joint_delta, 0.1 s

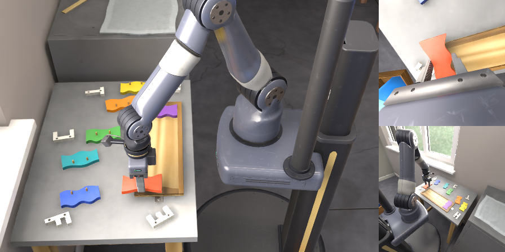R joints -36 35 101 0 43 -152, 381 232 918, 0 0 -100, 13 -99 0, 49. Torso joints 537. Base. Camera 174 1019 1921, 7 -71 -70, -100 -9 0

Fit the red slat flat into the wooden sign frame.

R517471578499454483490 B500500500
